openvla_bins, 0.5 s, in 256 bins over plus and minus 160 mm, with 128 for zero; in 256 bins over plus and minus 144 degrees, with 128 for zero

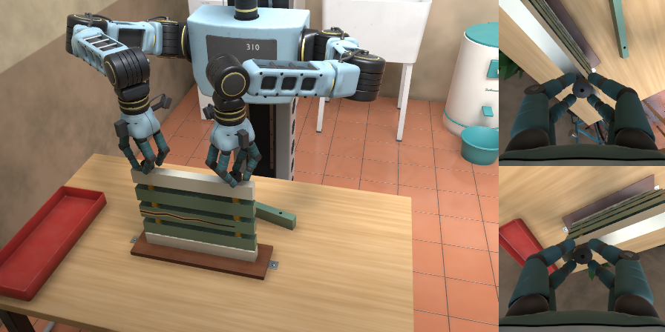R -224 -10 991, 3 80 60, 79 35 -51, 17, tips 18 -17 131, 19 17 131, -19 17 131, -19 -16 131. L -31 16 943, 4 80 60, 81 -38 46, 16, tips 19 16 131, 19 -16 131, -19 -16 131, -19 16 131. Base. Camera 839, -4 -80 -60

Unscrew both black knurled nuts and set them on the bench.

128 128 128 127 123 124 4 128 135 126 128 120 126 128 120 126 128 136 126 128 128 129 127 123 124 4 128 122 127 128 136 126 128 137 126 128 120 126 128 128 128
